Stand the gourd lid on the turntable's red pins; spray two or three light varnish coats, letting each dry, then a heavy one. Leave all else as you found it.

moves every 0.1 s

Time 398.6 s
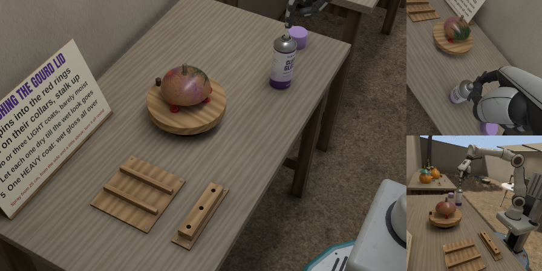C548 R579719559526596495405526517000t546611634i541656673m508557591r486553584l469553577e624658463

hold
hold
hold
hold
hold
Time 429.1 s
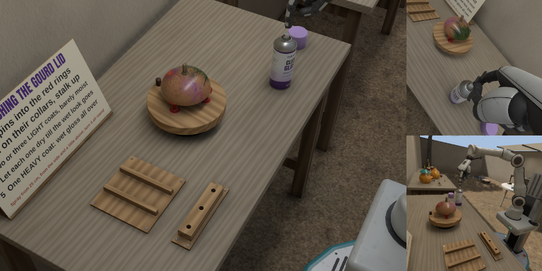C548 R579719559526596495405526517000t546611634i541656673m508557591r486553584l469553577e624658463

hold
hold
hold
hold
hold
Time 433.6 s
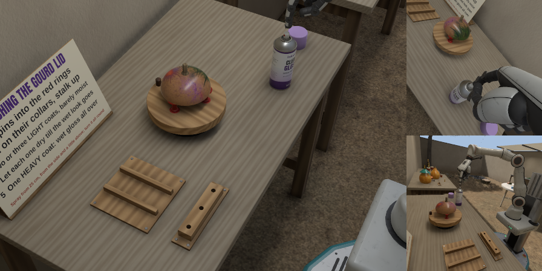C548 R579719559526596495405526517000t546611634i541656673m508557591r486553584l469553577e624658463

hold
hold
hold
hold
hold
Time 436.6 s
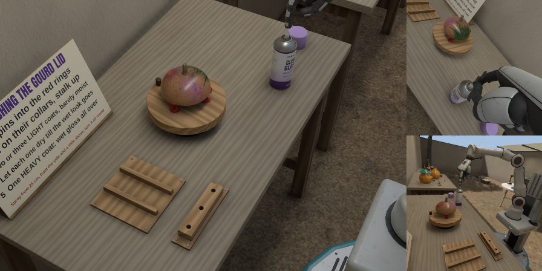C548 R579719559526596495405526517000t546611634i541656673m508557591r486553584l469553577e624658463

hold
hold
hold
hold
hold
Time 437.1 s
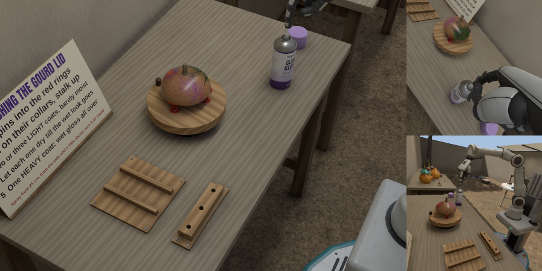C548 R579719559526596495405526517000t546611634i541656673m508557591r486553584l469553577e624658463

hold
hold
hold
hold
hold
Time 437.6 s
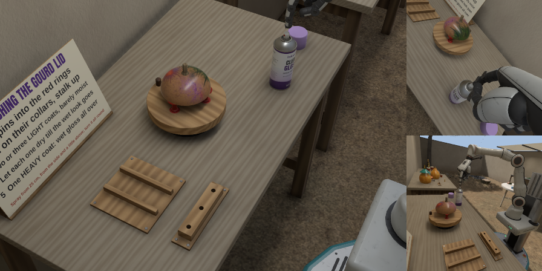C548 R579719559526596495405526517000t546611634i541656673m508557591r486553584l469553577e624658463

hold
hold
hold
hold
hold
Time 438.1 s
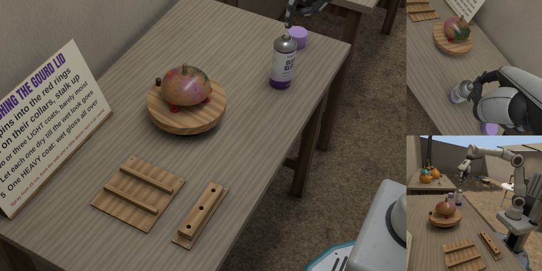C548 R579719559526596495405526517000t546611634i541656673m508557591r486553584l469553577e624658463

hold
hold
hold
hold
hold
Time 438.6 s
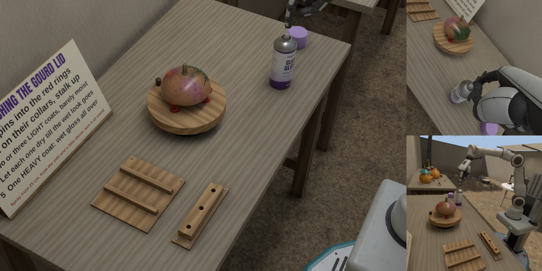C548 R579719559526596495405526517000t546611634i541656673m508557591r486553584l469553577e624658463

hold
hold
hold
hold
hold
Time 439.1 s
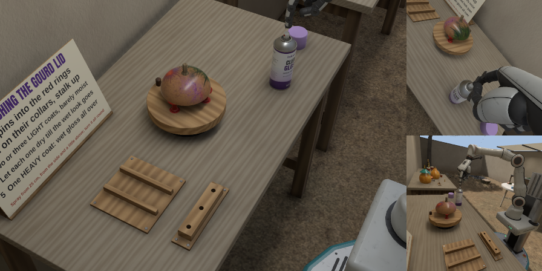C548 R579719559526596495405526517000t546611634i541656673m508557591r486553584l469553577e624658463

hold
hold
hold
hold
hold
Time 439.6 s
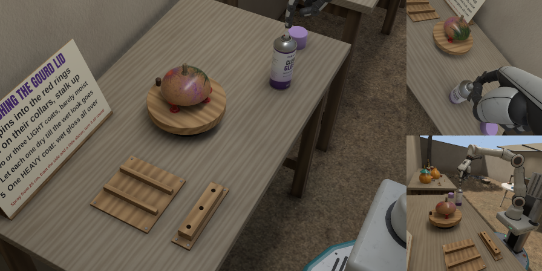C548 R579719559526596495405526517000t546611634i541656673m508557591r486553584l469553577e624658463

hold
hold
hold
hold
hold
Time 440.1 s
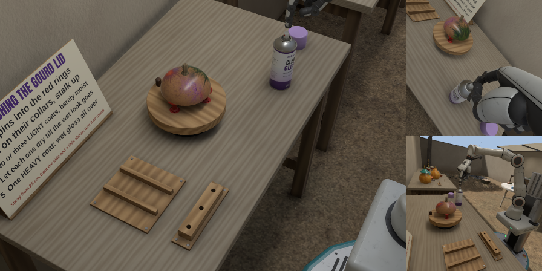C548 R579719559526596495405526517000t546611634i541656673m508557591r486553584l469553577e624658463

hold
hold
hold
hold
hold
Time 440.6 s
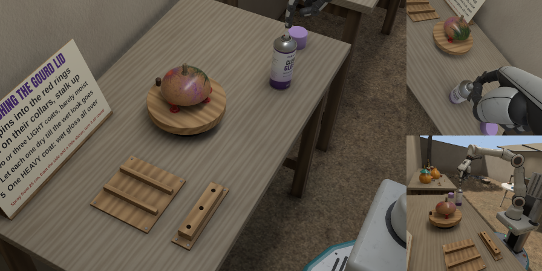C548 R579719559526596495405526517000t546611634i541656673m508557591r486553584l469553577e624658463

hold
hold
hold
hold
hold
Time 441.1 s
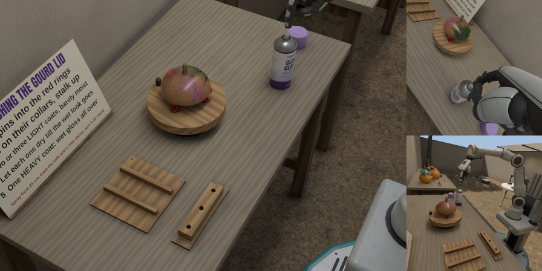C548 R579719559526596495405526517000t546611634i541656673m508557591r486553584l469553577e624658463

hold
hold
hold
hold
hold
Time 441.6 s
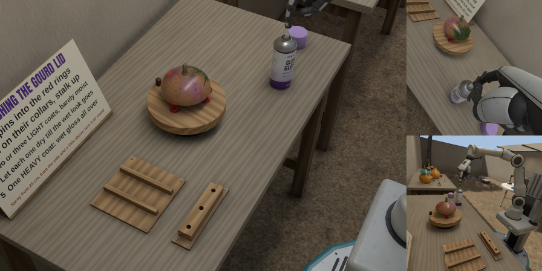C548 R579719559526596495405526517000t546611634i541656673m508557591r486553584l469553577e624658463

hold
hold
hold
hold
hold
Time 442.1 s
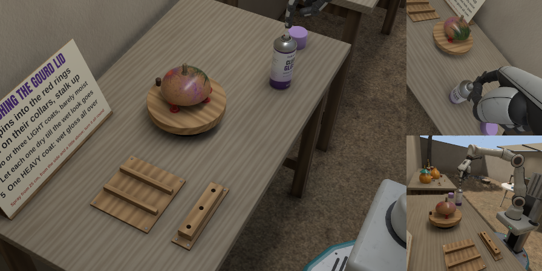C548 R579719559526596495405526517000t546611634i541656673m508557591r486553584l469553577e624658463

hold
hold
hold
hold
hold
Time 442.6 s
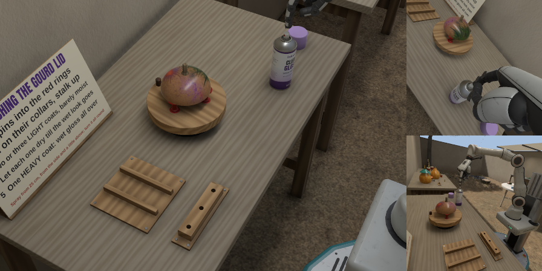C548 R579719559526596495405526517000t546611634i541656673m508557591r486553584l469553577e624658463

hold
hold
hold
hold
hold
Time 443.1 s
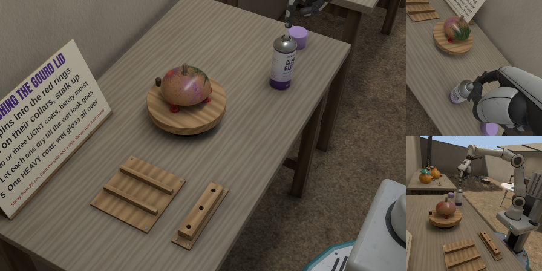C548 R579719559526596495405526517000t546611634i541656673m508557591r486553584l469553577e624658463

hold
hold
hold
hold
hold
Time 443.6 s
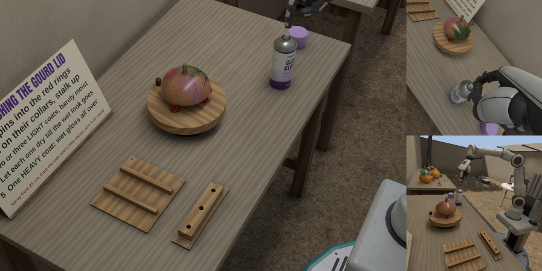C548 R579719559526596495405526517000t546611634i541656673m508557591r486553584l469553577e624658463

hold
hold
hold
hold
hold
